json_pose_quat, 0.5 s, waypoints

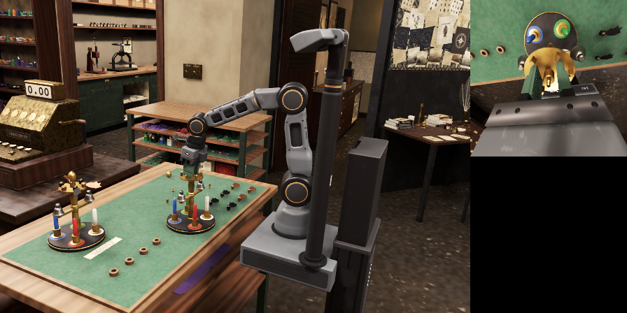R 438 98 222, 17 0 -99, 0 -100 0, 28. Base. Camera -301 1276 731, 41 -86 -30, -90 -44 4
{"arm": {"position": [0.438, 0.098, 0.222], "rotation": [0.001, -0.996, 0.001, -0.084], "gripper": 0.028}, "base": [0.000, 0.000, 0.000]}

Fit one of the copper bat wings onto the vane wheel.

{"arm": {"position": [0.434, 0.097, 0.241], "rotation": [0.001, -0.996, 0.003, -0.084], "gripper": 0.027}}
